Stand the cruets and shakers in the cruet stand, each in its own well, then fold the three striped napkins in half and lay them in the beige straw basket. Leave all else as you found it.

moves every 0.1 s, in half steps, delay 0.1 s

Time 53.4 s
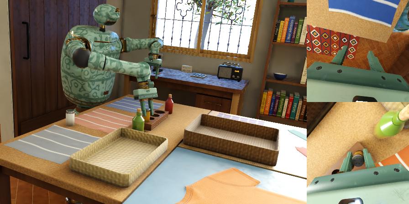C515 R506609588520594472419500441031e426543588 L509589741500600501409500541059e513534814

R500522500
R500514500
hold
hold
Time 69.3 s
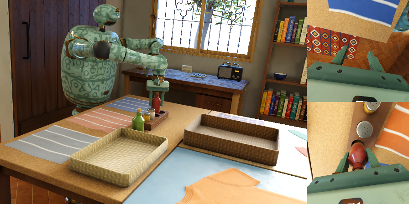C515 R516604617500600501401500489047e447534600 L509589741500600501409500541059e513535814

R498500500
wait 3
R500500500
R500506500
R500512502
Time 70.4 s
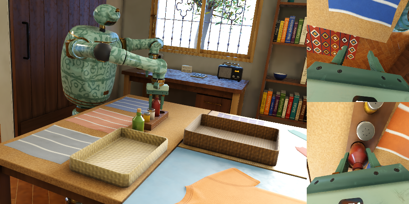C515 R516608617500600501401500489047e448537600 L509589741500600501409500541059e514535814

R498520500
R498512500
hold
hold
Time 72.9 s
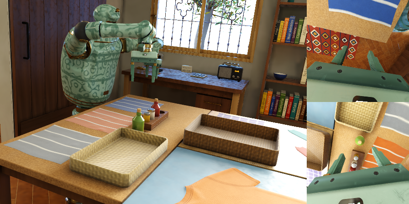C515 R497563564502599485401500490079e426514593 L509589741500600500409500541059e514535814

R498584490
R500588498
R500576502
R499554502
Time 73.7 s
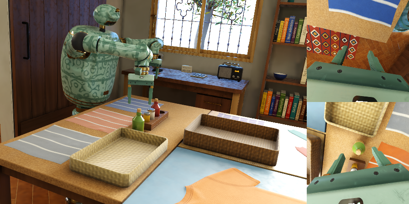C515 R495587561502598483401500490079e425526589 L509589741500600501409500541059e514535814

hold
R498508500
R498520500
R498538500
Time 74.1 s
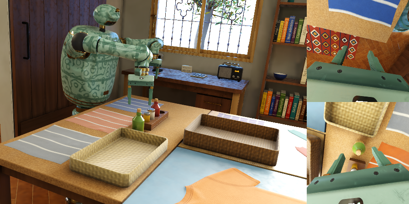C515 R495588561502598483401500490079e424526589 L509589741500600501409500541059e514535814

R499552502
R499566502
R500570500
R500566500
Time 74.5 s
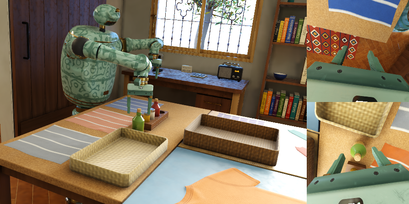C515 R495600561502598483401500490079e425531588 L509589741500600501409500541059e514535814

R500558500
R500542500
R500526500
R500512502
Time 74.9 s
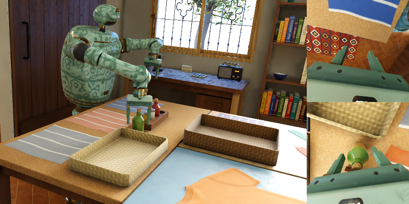C515 R495611561502598483401500490079e427537588 L509589741500600501409500541059e514535814

R499504502
hold
R498498500500500500468
hold
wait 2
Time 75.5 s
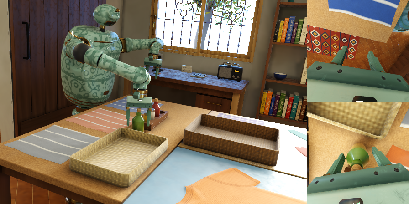C515 R495612561502598483401500490079e427538588 L509589741500600501409500541059e514535814

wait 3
R500498500500500500492
hold
hold
R498488500
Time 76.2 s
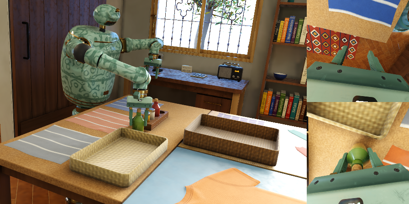C515 R495612561502598483401500490055e427538588 L509589741500600501409500541059e514535814

R498472500
R500450500
R501430504
R504420518
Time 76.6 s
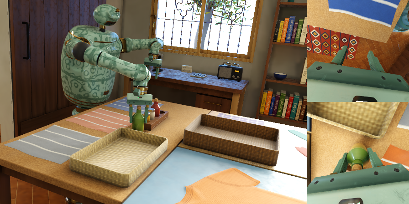C515 R495607561502598483401500489055e426535588 L509589741500600501409500541059e514535814

R508420533
R517430554
R525442570
R531452587
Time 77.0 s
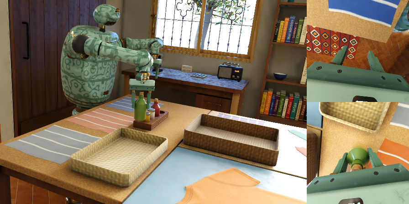C515 R498592568502598483401500490055e426528589 L509589741500600501409500541059e514535814

R536458596
R537462602
R537462602
R536462600
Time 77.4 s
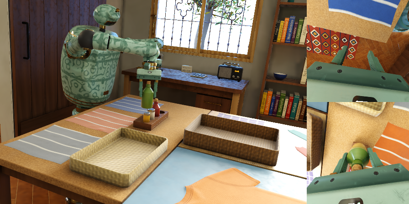C515 R505583587502598483401500490055e432522593 L509589741500600501409500541059e514535814

R535462601
R536462600500500500500
R536462600
R536464598
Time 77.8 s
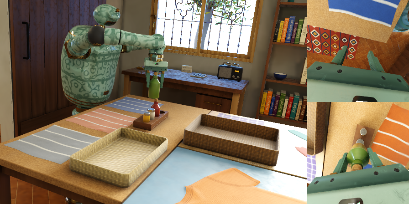C515 R513576608502598483401500490055e442517600 L509589741500600501409500541059e514535813

R533470595
R527492580
R523514562
R514546540
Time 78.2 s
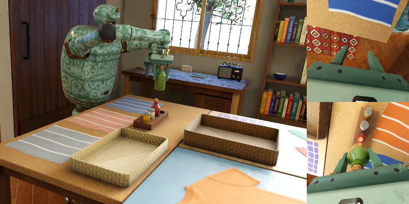C515 R520571627502598483401500490055e452514611 L509589741500600501409500541059e514535813

R507570521
R502588508
R500590502
R498580500
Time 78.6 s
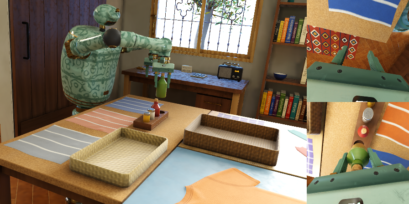C515 R523584633502598483401500490055e457521612 L509589741500600501409500541059e514535814

R498564499
R498544500
R498524500
R500508500
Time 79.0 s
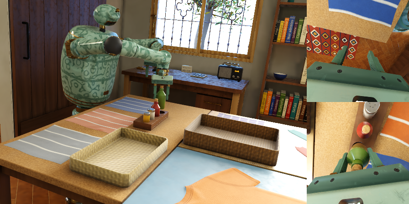C515 R523599633502598483401500490055e458529611 L509589741500600501409500541059e514535814

R498500500
hold
hold
hold
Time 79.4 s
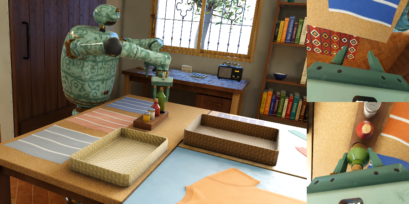C515 R523601633502598483401500490055e458530611 L509589741500600501409500541059e514535814

R500498500
R500504502
R499510502
R498518500
R498524500
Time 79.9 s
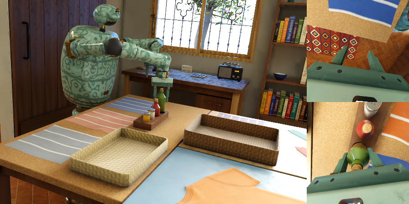C515 R523602633502598483401500490055e459531611 L509589741500600501409500541059e514535814

R500528500
R500528500
R498520500
R498512500
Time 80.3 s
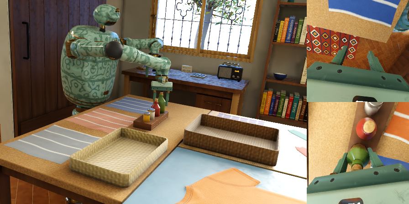C515 R523608633502598483401500490055e459534611 L509589741500600501409500541059e514535814

R498504500
hold
hold
L496506491
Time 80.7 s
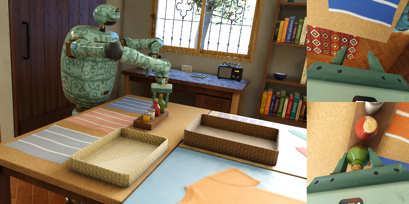C515 R523610633502598483401500490055e459535611 L509589741500600501409500541059e514535814

R498498500500500500517 L491516480
R500486500 L485528464
R500472500 L478540450
R498452500 L472552435
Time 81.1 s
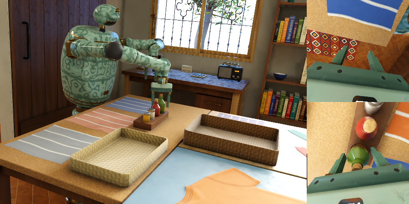C515 R523608633502598483401500490072e459535611 L507593736500600501409499541059e516536809

R498434500 L470560425
R498414500 L469560423
R498404500 L471556429
R498398500 L476544442
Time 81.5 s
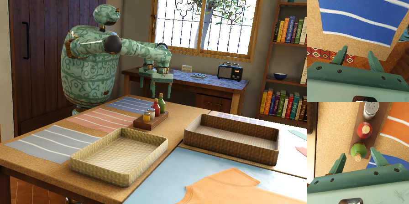C515 R523591633502598483401500490072e457524611 L500607719500600501409499541059e524544787

R497400503e487450507 L481532457
R491410506500502500500 L488518476
R484428510500506500497 L493508489
R469458518502510500500
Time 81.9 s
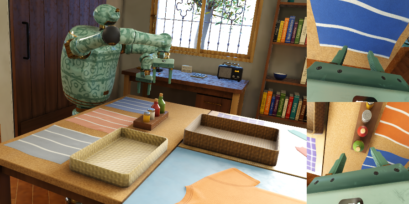C515 R521572634502599483400501492072e454514613 L498612712500600500409499541059e525547779

R453488528504514501500 L500500498
R437520536508520500500
R426542544508524500497
R419556548508524500500
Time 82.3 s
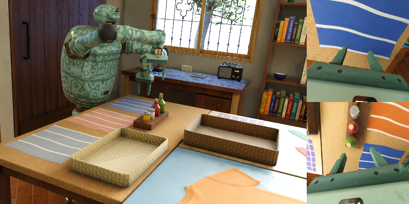C515 R512573640501599487400501503066e451514609 L498612712500600500409500541059e525548779

R418560551510524500500
R418560551510526498500
R420560550510526498496
R419560548510526500500
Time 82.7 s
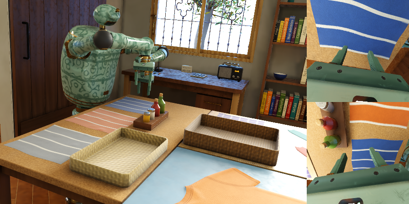C515 R495585650501600492402502521062e446522602 L498612712500600500409500541059e525548779

R421562548510524500500
R432566541508522500500e498562490
R446570533506518501500
R462568523504512501500
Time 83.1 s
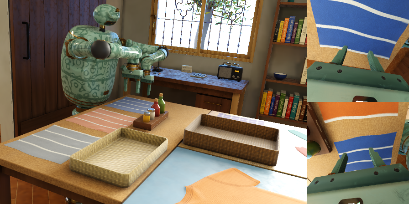C515 R480599660500600498407501537062e445533598 L498612712500600500409500541059e525548779

R477562516504506501497
R490546509
R497532503
R500516500
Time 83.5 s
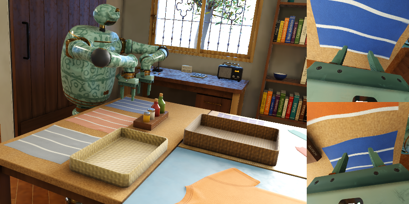C515 R476611662500600500409500541059e445543598 L498612712500600500409500541059e525548779

hold
hold
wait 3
R498508500 L498508500
R498522500500502498500 L500522500
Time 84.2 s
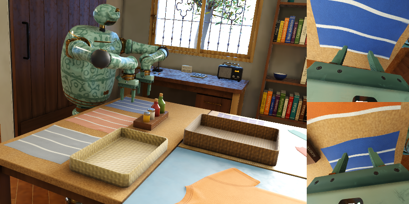C515 R476612662500600500409500541059e445544598 L498612712500600500409500541059e525548779

R499540502 L500540500
R500550502 L500552498
R500550502 L498552500
R500542500500500500500 L500544500
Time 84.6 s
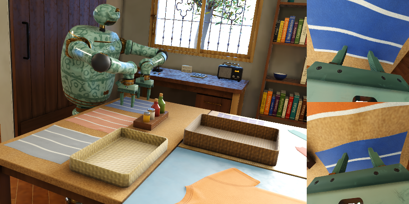C515 R476621662500600500409500541059e445548599 L498621712500600500409499541059e524553779

R498530500 L500528500
R498516500 L498518500
R500516500
hold
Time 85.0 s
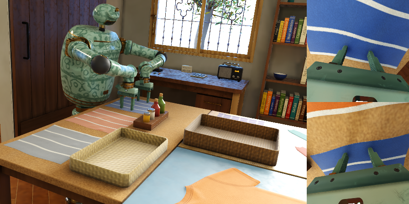C515 R475625663500600500409500541058e446551599 L498624712501600500409501541059e524557779

hold
R500514500500500498490 L498514500500502502490
R500510500500500498490 L498512500500502502490
R502508500500500498490 L500510500500500502490
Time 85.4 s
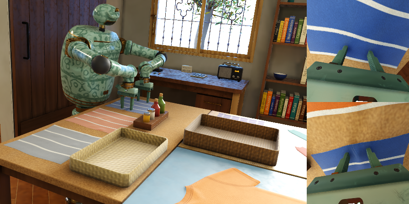C515 R475625663500600500409500541049e446551599 L498624712501600500409501541050e524557778

R502506500500500498490 L500506502500500502490
R502504500500500498490 L499504502500500502490
R500502500501500498490 L499500502500500502490
R500498500501500498490 L499498502500500502490
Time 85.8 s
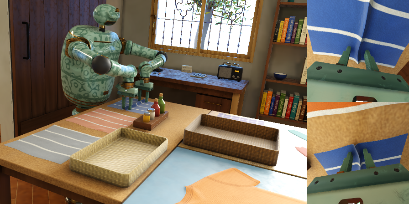C515 R475625663500600500409500541030e446551599 L498624712500600500409500541031e524556778

R500496500500500498490 L498496500500500500490
R500494500500500500490 L498492500500500500490
R500492500500500500479 L498490500500500500490
R500490500 L500492500500500500480
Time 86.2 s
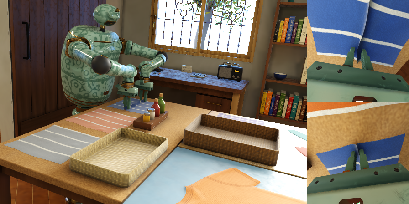C515 R475624663500600500409500541002e446551599 L498623712500600500409500541011e524556779

R498492500 L500494500
hold
R500498500 L498496500
hold
